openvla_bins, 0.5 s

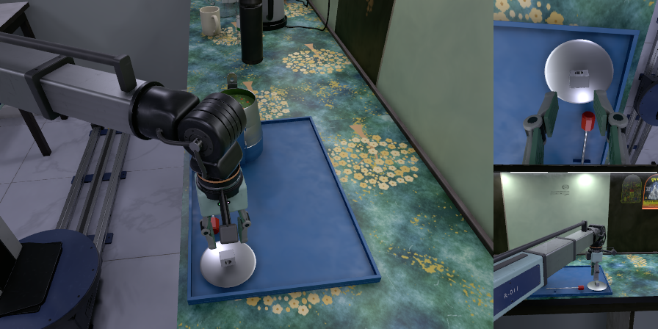R -34 122 626, 4 75 66, -98 17 -13, 42. Camera 574, -4 -75 -66

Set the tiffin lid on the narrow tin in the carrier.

128 134 129 128 128 128 112
